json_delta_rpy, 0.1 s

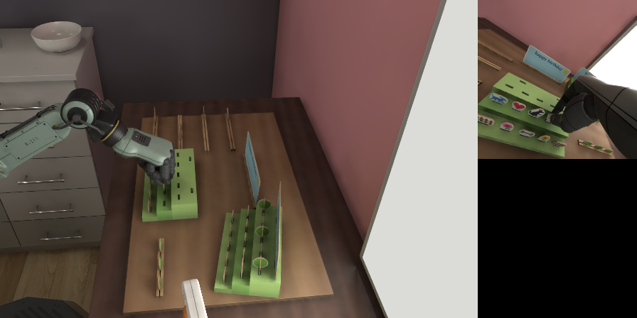R 411 -352 85, 9 -10 -99, 51 -85 13, 0, tips 20 48 148, 22 64 150, 8 54 75, -14 52 68. Base. Camera -143 -947 797, 65 43 -63, 58 -82 3

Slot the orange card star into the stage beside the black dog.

{"arm": {"position": {"x": -0.1, "y": -1.0, "z": -2.2}}}
